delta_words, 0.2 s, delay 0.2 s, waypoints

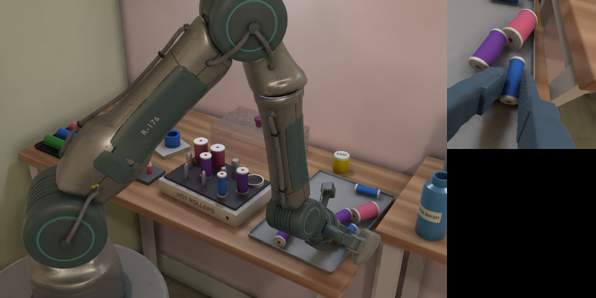R 249 754 919, 54 64 54, 70 0 -71, 20. Base. Camera 780, -1 51 86, 100 2 0

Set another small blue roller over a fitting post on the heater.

R up 11 away 1 ccw 1 close 20 B500499500
